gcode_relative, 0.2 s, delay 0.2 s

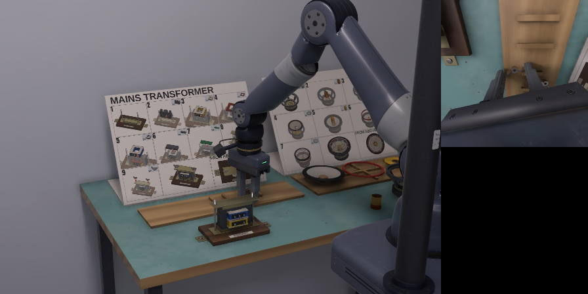R 533 168 31, 1 0 -100, 96 28 1, 38. Base. Camera -784 857 689, 86 -40 -33, -42 -91 0

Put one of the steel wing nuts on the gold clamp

G91 G1 X0.4 Y-0.1 Z-0.1 A-0.1 B0.2 C-0.2 S16.0
